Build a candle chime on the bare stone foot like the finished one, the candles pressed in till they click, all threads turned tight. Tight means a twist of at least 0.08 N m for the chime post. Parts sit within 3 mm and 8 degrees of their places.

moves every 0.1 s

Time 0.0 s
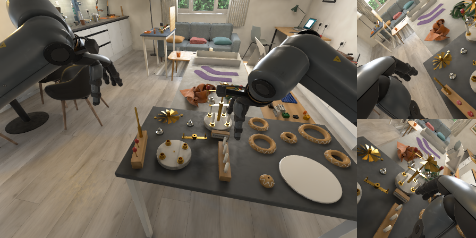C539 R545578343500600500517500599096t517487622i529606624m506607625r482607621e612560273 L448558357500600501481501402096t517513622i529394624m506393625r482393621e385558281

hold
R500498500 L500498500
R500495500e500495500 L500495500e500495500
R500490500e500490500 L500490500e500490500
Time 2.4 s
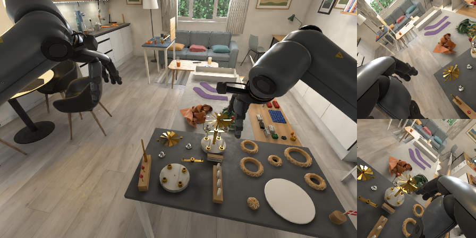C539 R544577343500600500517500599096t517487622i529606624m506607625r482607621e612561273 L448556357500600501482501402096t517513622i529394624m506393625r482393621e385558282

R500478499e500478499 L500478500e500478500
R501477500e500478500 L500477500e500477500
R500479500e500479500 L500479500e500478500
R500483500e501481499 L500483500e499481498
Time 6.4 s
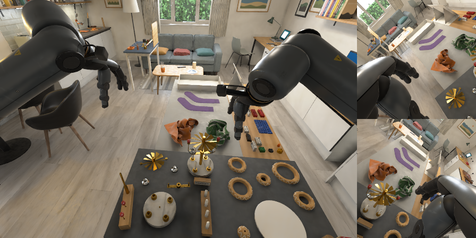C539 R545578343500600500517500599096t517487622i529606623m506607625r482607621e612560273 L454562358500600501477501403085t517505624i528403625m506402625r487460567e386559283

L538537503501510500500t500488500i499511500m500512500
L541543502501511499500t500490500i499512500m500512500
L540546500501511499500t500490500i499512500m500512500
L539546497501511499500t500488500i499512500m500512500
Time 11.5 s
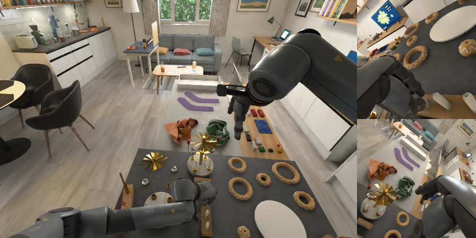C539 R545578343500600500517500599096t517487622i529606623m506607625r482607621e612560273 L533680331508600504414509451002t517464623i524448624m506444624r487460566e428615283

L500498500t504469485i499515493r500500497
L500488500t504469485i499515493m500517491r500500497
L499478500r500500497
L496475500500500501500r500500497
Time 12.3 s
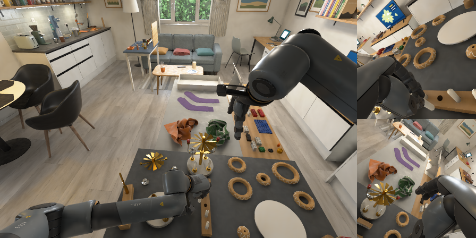C539 R545578342500600500517500599096t517487622i529606623m506607625r482607621e612560273 L523667333507600505416509447000t517462622i524451623m506443625r487459559e416609284

L444496508500494500500
L444499508500493500500r500499498
L447501508500493500500
L459503506499495500500
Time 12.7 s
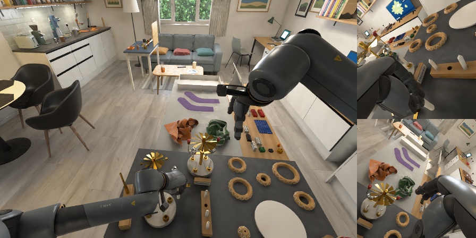C539 R545578343500600500517500599096t517487622i529606623m506607625r482607621e612560273 L500667337507600506421509439000t517462622i524452623m506443625r487458557e401602276

L473504504499497500500
L486504503
hold
L500500500m500520488r500499500
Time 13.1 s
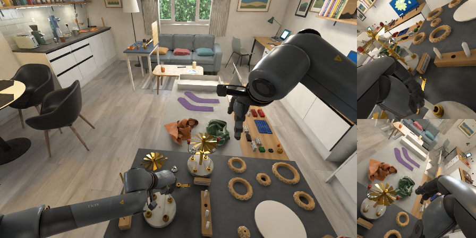C539 R545578343500600500517500599096t517487622i529606623m506607625r482607621e612560273 L492668338507600505423509437000t517462622i524452623m506443625r487458556e396599274

hold
L500501499
L500506499
L501510498
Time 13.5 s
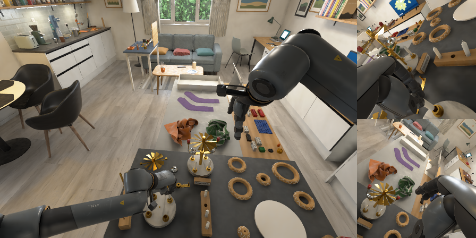C539 R545578343500600500517500599096t517487622i529606623m506607625r482607621e612560273 L492669338507600506423509437000t517462622i524452623m506443625r486457556e397600274

L501507498
hold
L500500500
hold
Lt504471486i499510496
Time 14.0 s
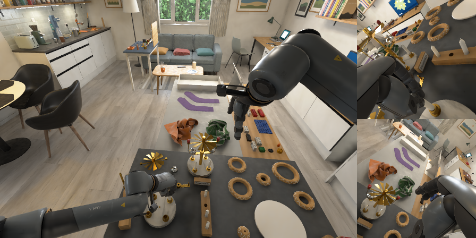C539 R545578343500600500517500599096t517487622i529606623m506607625r482607621e612560273 L492671337507600505423509437000t517462622i524452623m506443625r486457556e397601273

L500500501
L500501502
L500503502
L500505502
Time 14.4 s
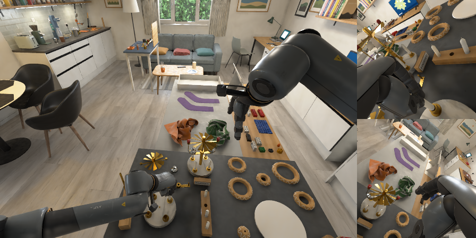C539 R545578343500600500517500599096t517487622i529606623m506607625r482607621e612560273 L492671338507600505423509437000t517462622i524452623m506443625r486457556e398601273

L500507501
L500508499i499509495m500521487
L500506499
hold
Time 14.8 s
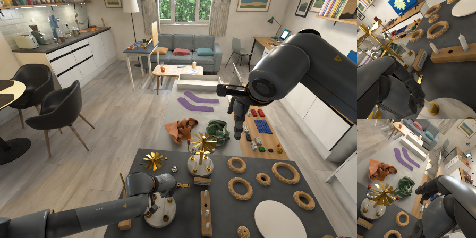C539 R545578343500600500517500599096t517487622i529606623m506607625r482607621e612560273 L492674338507600505423509437000t517462622i524452623m506443624r486457556e399602273

hold
hold
L500506500
L500512500
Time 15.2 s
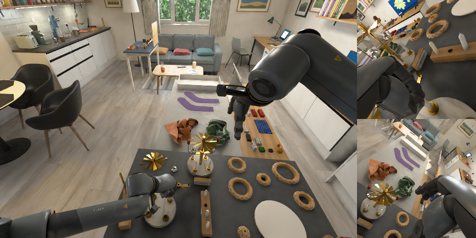C539 R545578343500600500517500599096t517487622i529606623m506607625r482607621e612560273 L492675338507600506423509437000t517462622i524452623m506443624r486457556e399603273

L500514499t503471486i499508496
L498517499500500501500t504470485i499512494m500517492
L499517500
L499517501
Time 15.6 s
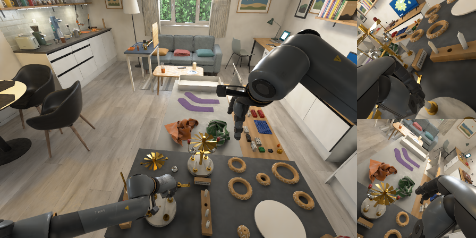C539 R545578343500600500517500599096t517487622i529606623m506607625r482607621e613560275 L493676340507599508423511437000t517462622i523454622m506443624r486457556e400604274

hold
hold
L499507501
L499499501
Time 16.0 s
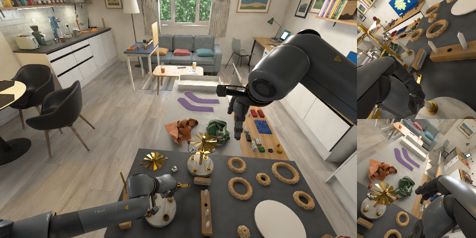C539 R545578343500600500517500599096t517487622i529606623m506607625r482607621e612560274 L492676339506600507423509437000t516463622i523454622m506443624r486457556e400604273

R501501504 L500498501
L499498501
hold
hold
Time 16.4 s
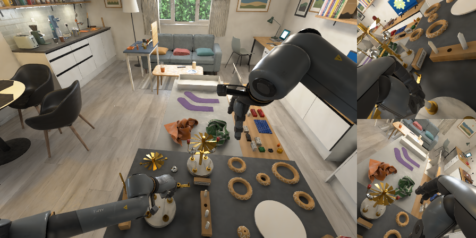C539 R545578342500600500517500599096t517487622i529606623m506607625r482607621e612560273 L492675338506600506423509437000t517462622i523454622m506443625r486457556e399603272

Lt503477490i499508496m500513493
L500498501t501492498i500503499m500505498
L500497501t500501500i500499500m500499500
L500495501t500501500i500498500
